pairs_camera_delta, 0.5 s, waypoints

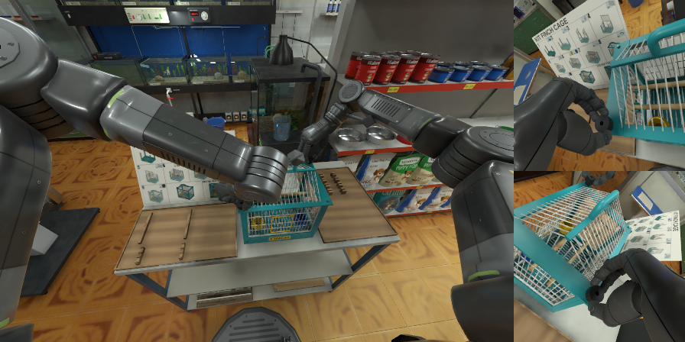R 191 -47 608, 1 73 68, -97 18 -18, 17, tips 13 31 124, 24 64 125, 6 63 125, -10 40 61, -21 40 55. L -42 86 465, 0 73 68, 61 54 -58, 18, tips 14 -30 125, 24 -63 126, 6 -63 125, -10 -40 61, -21 -40 56. Base. Head -5 43. Camera 628, 0 -73 -68

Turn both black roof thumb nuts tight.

R: position x=-1 y=+1 z=-1 rotation rx=+0.5 ry=+40.2 rz=+37.7 grip=-15 thumb thumb_x=+4 thumb_y=+11 thumb_z=-3 index index_x=-1 index_y=-6 index_z=-2 middle middle_x=+0 middle_y=-5 middle_z=-2 ring ring_x=+0 ring_y=+1 ring_z=-4 little little_x=+0 little_y=+1 little_z=-3 | L: position x=-1 y=+0 z=+0 rotation rx=+0.4 ry=+40.3 rz=+38.1 grip=-15 thumb thumb_x=+2 thumb_y=-13 thumb_z=-3 index index_x=-1 index_y=+8 index_z=-2 middle middle_x=+0 middle_y=+5 middle_z=-2 ring ring_x=+0 ring_y=-1 ring_z=-5 little little_x=+0 little_y=-1 little_z=-4 | base forward=+0 left=+0 turn_left=+0.0 | head pan=+0.0 tilt=-0.1
